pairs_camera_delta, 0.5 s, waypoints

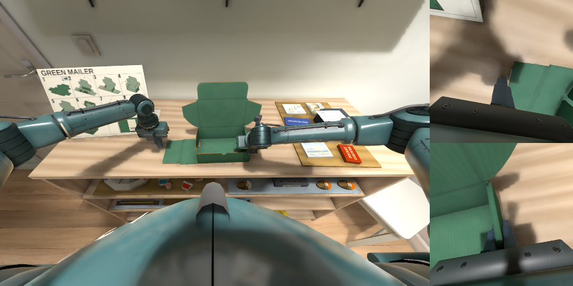R 137 9 636, -1 13 99, 100 -3 1, 10. L -242 10 634, 0 65 76, 100 0 0, 0. Base. Head -1 49. Camera 513, 0 -65 -76

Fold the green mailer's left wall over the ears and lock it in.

R: position x=+3 y=+7 z=+9 rotation rx=+0.7 ry=+0.5 rz=+0.0 grip=-1 | L: position x=+13 y=+13 z=+9 rotation rx=+0.0 ry=+0.1 rz=+0.3 grip=+1 | base forward=+0 left=+0 turn_left=+0.0
